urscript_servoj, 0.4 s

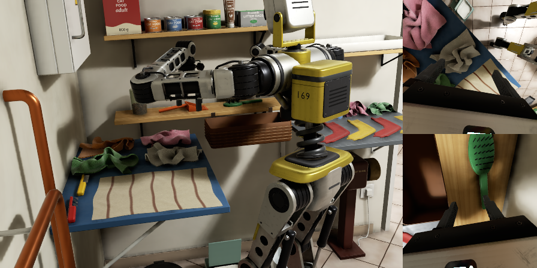R joints 81 51 -76 75 76 -88 -48, 556 -361 147, 17 -5 -98, 93 -32 17, 60. L joints 84 43 -70 112 92 -106 -21, 400 161 212, 0 0 -100, -100 0 0, 110. Torso joints 443. Base. Camera -791 1056 588, 74 -59 -31, -64 -77 -5
servoj([1.4087, 0.8942, -1.3221, 1.3081, 1.3265, -1.5292, -0.8431]) # right
rq_move(116) # right
servoj([1.4644, 0.7465, -1.2206, 1.9527, 1.6003, -1.8573, -0.3713]) # left
rq_move(0) # left
set_torso([0.443])
set_base([0.000, 0.000, 0.0000])

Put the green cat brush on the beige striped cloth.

servoj([1.4203, 0.7440, -1.3247, 1.0388, 1.3234, -1.5285, -0.9243]) # right
rq_move(119) # right
servoj([1.4646, 0.7464, -1.2205, 1.9535, 1.6006, -1.8575, -0.3704]) # left
